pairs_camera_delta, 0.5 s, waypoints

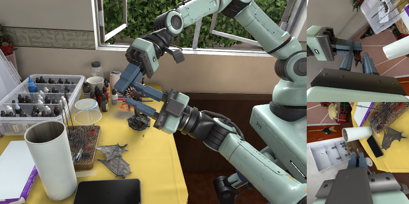R -76 -34 469, -53 81 -26, 19 42 89, 12. L -45 -18 458, -90 -43 1, -42 86 -30, 32. Camera 459, 7 -85 -52

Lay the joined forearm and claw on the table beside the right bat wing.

R: position x=+0 y=+0 z=+1 rotation rx=+0.1 ry=-0.1 rz=+0.0 grip=-10 | L: position x=+25 y=+11 z=-5 rotation rx=-0.3 ry=+0.1 rz=+0.5
